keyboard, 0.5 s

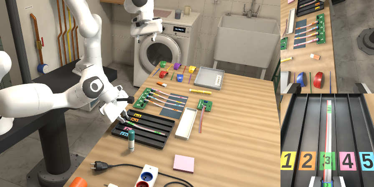R -47 717 984, 58 78 -23, -37 0 -93, 16. L 53 514 1499, 1 80 -60, -87 30 39, 80. Camera 747, 2 51 86, 100 -4 0

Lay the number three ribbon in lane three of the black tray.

R> z15
